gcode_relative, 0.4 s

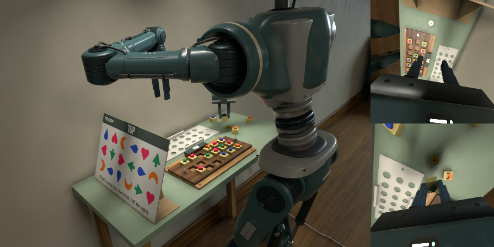R 440 -246 93, 0 0 -100, -78 -63 0, 28. L 411 148 321, 0 1 -100, 100 -2 0, 46. Base. Camera -373 764 628, 68 -62 -40, -70 -71 -9

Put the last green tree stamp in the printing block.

T1 G91 G1 X-45.0 Y84.0 Z0.5 A-0.3 B-0.4 C11.5 S26.3
